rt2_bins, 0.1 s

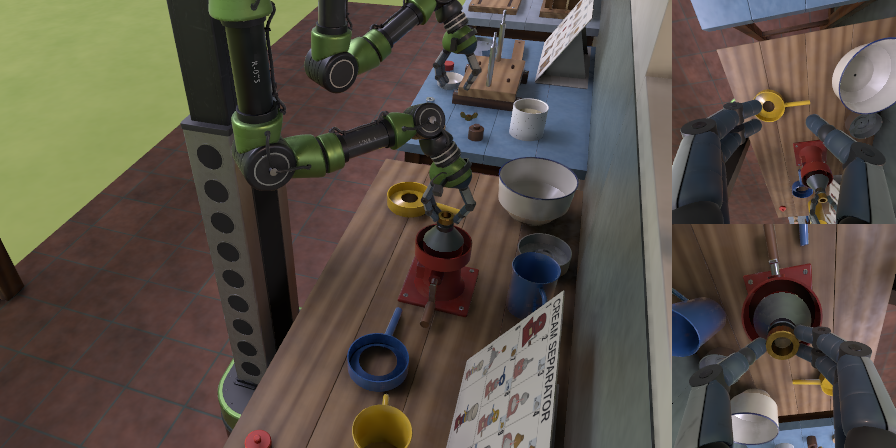R 391 5 227, -1 0 -100, -100 8 1, 28, tips 0 -26 145, 12 19 146, -12 19 147. L 322 430 351, -1 0 -100, 97 -26 -1, 48, tips 0 33 145, 12 -32 147, -12 -32 147. Base. Camera 540 -1064 1041, -29 73 -62, 94 34 -3

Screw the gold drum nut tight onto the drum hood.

0 128 128 128 128 128 86 229 128 128 128 128 128 128 128 128 128 128 128 128 128 128 128 158 128 128 128 128 128 128 128 128 128 128 128 128
